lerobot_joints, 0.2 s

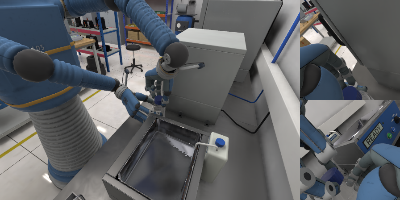R joints 74 -16 52 73 14 91 25, 733 218 75, 79 49 -36, 53 -85 0, 67, tips 26 27 198, 37 120 200, 8 120 199, -22 118 194. L joints 101 -3 28 41 143 100 -12, 739 223 157, 0 -1 -100, 81 -59 0, 62, tips 27 -31 198, 42 -119 200, 11 -119 199, -19 -65 106. Torso joints 391. Camera 1001 -313 590, -41 69 -60, 85 52 1
{"right_j1.pos": 74.1, "right_j2.pos": -16.0, "right_j3.pos": 52.4, "right_j4.pos": 72.5, "right_j5.pos": 14.0, "right_j6.pos": 90.7, "right_j7.pos": 24.7, "right_grip.pos": 44, "right_thumb_x.pos": 26.5, "right_thumb_y.pos": 26.8, "right_thumb_z.pos": 198.0, "right_index_x.pos": 36.5, "right_index_y.pos": 119.7, "right_index_z.pos": 199.6, "right_middle_x.pos": 7.6, "right_middle_y.pos": 120.2, "right_middle_z.pos": 199.1, "right_ring_x.pos": -21.6, "right_ring_y.pos": 117.7, "right_ring_z.pos": 193.9, "left_j1.pos": 101.3, "left_j2.pos": -3.1, "left_j3.pos": 27.5, "left_j4.pos": 41.0, "left_j5.pos": 142.5, "left_j6.pos": 100.3, "left_j7.pos": -12.4, "left_grip.pos": 40, "left_thumb_x.pos": 26.7, "left_thumb_y.pos": -30.9, "left_thumb_z.pos": 197.9, "left_index_x.pos": 41.9, "left_index_y.pos": -118.6, "left_index_z.pos": 199.7, "left_middle_x.pos": 10.9, "left_middle_y.pos": -118.5, "left_middle_z.pos": 199.4, "left_ring_x.pos": -18.5, "left_ring_y.pos": -64.6, "left_ring_z.pos": 106.0, "t1.pos": 391.0}

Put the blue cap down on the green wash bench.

{"right_j1.pos": 74.1, "right_j2.pos": -16.1, "right_j3.pos": 52.4, "right_j4.pos": 72.5, "right_j5.pos": 13.9, "right_j6.pos": 90.7, "right_j7.pos": 24.8, "right_grip.pos": 34, "right_thumb_x.pos": 26.9, "right_thumb_y.pos": 53.2, "right_thumb_z.pos": 193.8, "right_index_x.pos": 36.9, "right_index_y.pos": 104.6, "right_index_z.pos": 196.5, "right_middle_x.pos": 8.1, "right_middle_y.pos": 111.3, "right_middle_z.pos": 196.4, "right_ring_x.pos": -21.3, "right_ring_y.pos": 115.0, "right_ring_z.pos": 193.7, "left_j1.pos": 108.5, "left_j2.pos": -3.0, "left_j3.pos": 27.2, "left_j4.pos": 57.8, "left_j5.pos": 131.9, "left_j6.pos": 89.2, "left_j7.pos": -25.0, "left_grip.pos": 40, "left_thumb_x.pos": 26.0, "left_thumb_y.pos": -30.2, "left_thumb_z.pos": 197.9, "left_index_x.pos": 41.9, "left_index_y.pos": -118.5, "left_index_z.pos": 199.7, "left_middle_x.pos": 11.6, "left_middle_y.pos": -118.7, "left_middle_z.pos": 199.8, "left_ring_x.pos": -18.5, "left_ring_y.pos": -64.6, "left_ring_z.pos": 106.2, "t1.pos": 391.1}
